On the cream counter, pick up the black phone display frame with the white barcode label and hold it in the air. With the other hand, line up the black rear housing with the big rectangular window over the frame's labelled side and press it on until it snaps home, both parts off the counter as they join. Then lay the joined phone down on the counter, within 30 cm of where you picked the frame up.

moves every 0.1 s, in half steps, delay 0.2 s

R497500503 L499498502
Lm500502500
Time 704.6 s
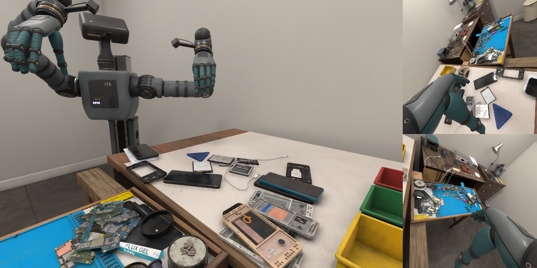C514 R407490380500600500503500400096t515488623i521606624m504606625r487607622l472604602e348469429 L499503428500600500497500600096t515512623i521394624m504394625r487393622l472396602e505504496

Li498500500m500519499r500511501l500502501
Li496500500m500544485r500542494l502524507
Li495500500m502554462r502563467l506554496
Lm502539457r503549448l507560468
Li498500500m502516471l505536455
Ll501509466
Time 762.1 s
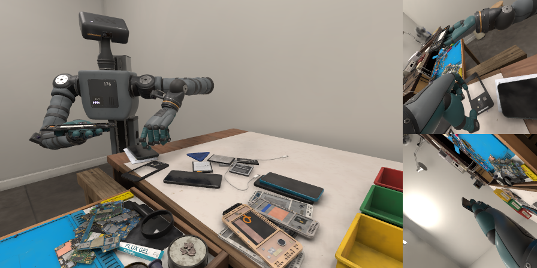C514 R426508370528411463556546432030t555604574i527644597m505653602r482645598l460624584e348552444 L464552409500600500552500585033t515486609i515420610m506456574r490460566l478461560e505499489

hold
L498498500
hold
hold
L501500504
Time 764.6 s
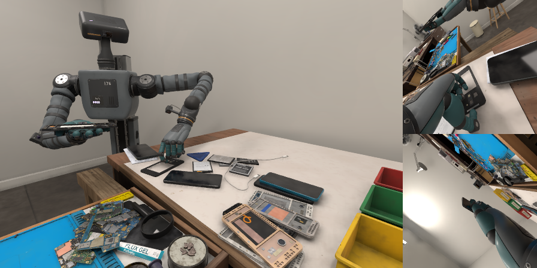C514 R426508370528411463556546432030t555604574i527644597m505653602r482645598l460624584e348552444 L476566418500600500553500585033t515486609i515420610m506456574r490460566l478461560e504493497

hold
hold
L499498502
L499496502i500499500
L498496500
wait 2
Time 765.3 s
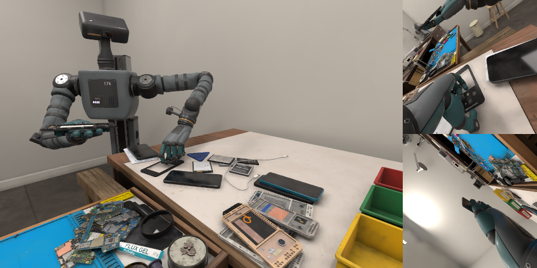C514 R426508370528411463556546432030t555604574i527644597m505653602r482645598l460624584e348552444 L476566418500600500553500585033t515486609i515420610m506456574r490460566l478461560e504493497

hold
Lt501495498i501506498
Lt502489498i502511498
Lt502489498i502511499
Lt501494499i501505499
Lt500497498i500505498m500500499r500500499l501500499
Lt500493497i501508496m500500497r500500497l501500497
Lt500490496i501511495
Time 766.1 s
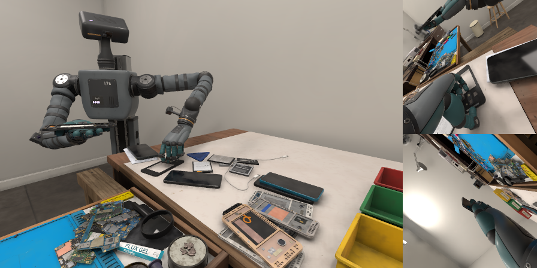C514 R426508370528411464556546432030t555604574i527644597m505653602r482645598l460624584e348552444 L476566418500600500553500585026t517482608i517426609m506456574r490460566l479461560e504493497

Lm500500497r500500497l501500497
Lm500500497r500500497l501500497
Lm500500497r500500497
Lm500500497r500500497l500500498
hold
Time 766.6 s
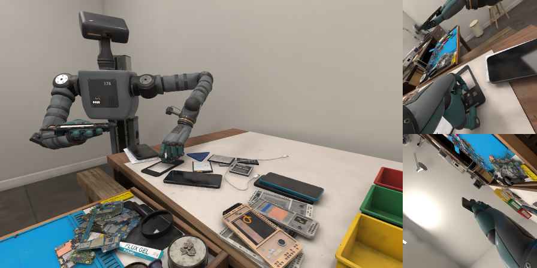C514 R426508370528411464556546432030t555604574i527644597m505653602r482645598l460624584e348552444 L476566418500600500553500585026t517481607i516425608m506456569r490460561l479461555e504493497

Lt499490497m500500497r500499497l500499498
L499496502
L499492502m500500497l500499498
L499484502
L499480502m500499498r499499499l500499499
L498476500
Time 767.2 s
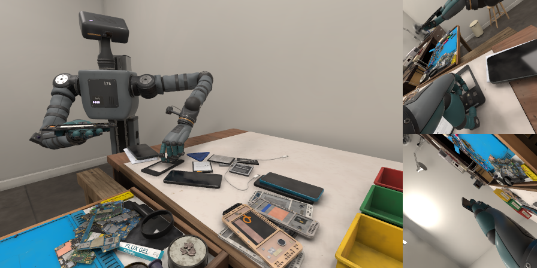C514 R426508370528411463556546432030t555604574i527644597m505653602r482645598l460624584e348552444 L477565418500600500553500585026t517481607i516425608m506456565r490459558l479460552e504493497

L496472501
L496476501r500499499
L499488502
hold
hold
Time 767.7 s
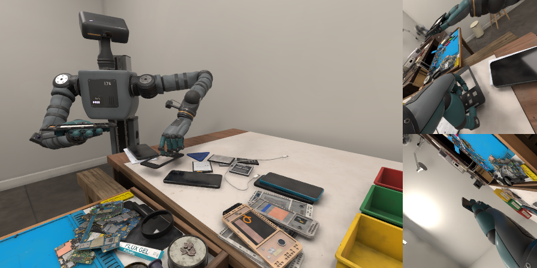C514 R426508370528411464556546432030t555604574i527644597m505653602r482645598l460624584e348552444 L476559418500600500553500585026t517481607i516425608m506455563r490458556l478459551e504491499

hold
R498496500504500499500 L498480500
R498496499508500500500e504504499 L498458500
L499434502
R497496503 L497416503
